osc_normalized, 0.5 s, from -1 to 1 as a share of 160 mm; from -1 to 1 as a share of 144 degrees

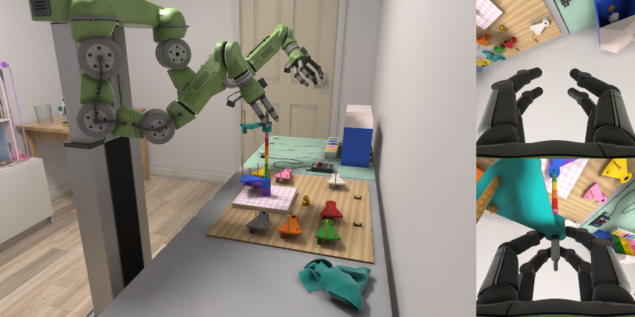R 494 88 1072, 50 23 -84, -42 91 0, 23, tips 18 -19 146, 18 20 146, -18 5 146, -18 -4 146. L 578 465 1171, 61 -36 -71, 50 87 0, 43, tips 18 30 147, 18 -29 146, -18 -30 147, -18 30 146. Base. Camera 762 -994 1310, -32 89 -31, 94 33 -1

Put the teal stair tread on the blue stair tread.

[0.003, -0.018, -0.476, -0.001, 0.002, -0.096, 0.86, 0.000, 0.000, 0.000, 0.000, 0.000, 0.000, 0.000, 0.000, 0.000, 0.000, 0.000, 0.000, 0.000, 0.000, 0.000, 0.000, 0.000, 0.000, 0.32, 0.000, 0.000, 0.000, 0.000, 0.000, 0.000, 0.000, 0.000, 0.000, 0.000, 0.000, 0.000, 0.000, 0.000, 0.000]
